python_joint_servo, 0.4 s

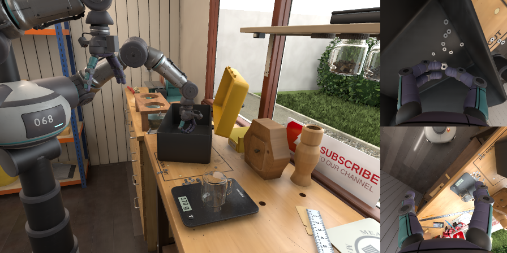R joints 143 -11 56 41 155 106 135, 324 23 357, 0 0 -100, 0 100 0, 83, tips 0 -50 96, 8 49 97, -8 49 97. L joints 132 19 -30 83 14 -49 29, 337 393 104, 0 -1 -100, -31 -95 1, 3, tips 0 8 84, 8 -8 85, -8 -6 84. Torso joints 390. Camera 722 -346 462, -42 83 -37, 89 46 3
right.servo_j([2.491, -0.199, 0.969, 0.722, 2.702, 1.847, 2.358])
right.gripper.move(0.083)
right.move_thumb(0.000, -0.050, 0.096)
right.move_index(0.008, 0.049, 0.097)
right.move_middle(-0.008, 0.049, 0.097)
left.servo_j([2.309, 0.329, -0.524, 1.448, 0.252, -0.847, 0.500])
left.gripper.move(0.003)
left.move_thumb(0.000, 0.008, 0.084)
left.move_index(0.008, -0.008, 0.085)
left.move_middle(-0.008, -0.006, 0.084)
torso.move(0.390)

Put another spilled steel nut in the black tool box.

left.servo_j([2.295, 0.335, -0.518, 1.445, 0.255, -0.834, 0.499])
left.gripper.move(0.001)
left.move_thumb(0.000, 0.006, 0.083)
left.move_index(0.008, -0.006, 0.084)
left.move_middle(-0.008, -0.007, 0.083)
